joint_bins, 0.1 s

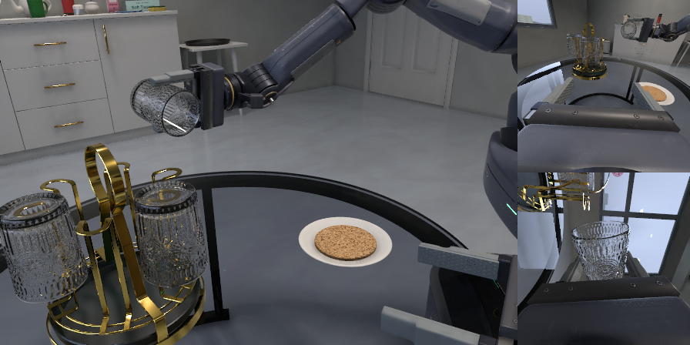R joints -8 69 -3 61 111 47 -61, 750 61 230, 61 79 1, -12 7 99, 73. L joints 69 39 -2 128 89 80 -7, 364 354 131, 93 -37 -7, -37 -93 -3, 110. Torso joints 176. Camera 432 692 387, 21 -90 -39, -98 -21 -4

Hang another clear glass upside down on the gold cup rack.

122 131 124 123 133 128 103 147 128 128 128 128 128 128 128 255 128
